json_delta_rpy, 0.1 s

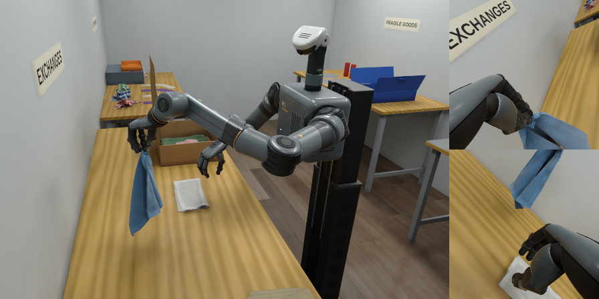R 422 -75 189, 1 2 -100, 98 19 1, 34, tips 17 21 123, 26 72 125, 6 72 124, -15 72 121. L 691 69 394, 13 -12 -98, -74 65 -18, 0, tips 17 -39 123, 23 -47 124, 6 -52 125, -13 -47 121. Base. Camera 691 1153 860, -23 -88 -41, -97 25 1

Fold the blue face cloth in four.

{}
